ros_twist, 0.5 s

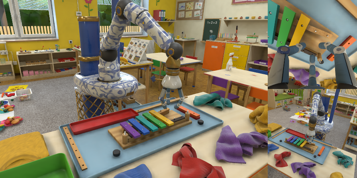R 560 -4 98, 0 -1 -100, 17 99 -1, 42, tips 0 -29 146, 25 15 147, -25 14 147. Base. Camera 1041 -669 466, -70 63 -34, 67 74 1

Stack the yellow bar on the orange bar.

twist: {linear: {x: -0.005, y: -0.088, z: -0.040}, angular: {x: 0.00, y: 0.00, z: 0.00}}
gripper: {position: 0.042}
thumb: {thumb_x: 0.000, thumb_y: 0.000, thumb_z: 0.000}
index: {index_x: 0.000, index_y: 0.000, index_z: 0.000}
middle: {middle_x: 0.000, middle_y: 0.000, middle_z: 0.000}
cmd_vel: {linear: {x: 0.000, y: 0.000}, angular: {z: 0.000}}
